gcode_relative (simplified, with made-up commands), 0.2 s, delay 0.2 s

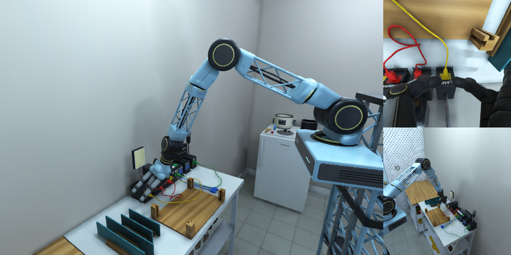R 834 58 95, 37 -1 -93, 30 95 11, 21, tips 0 -23 158, 30 124 157, 0 21 160, -30 125 157. Camera 382 921 710, 27 -92 -28, -96 -29 1

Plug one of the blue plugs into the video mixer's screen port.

G91 G1 X-11.5 Y1.3 Z10.6 A0.0 B0.0 C0.0 S21.9
M100 (middle) 0.0 1.1 -0.1
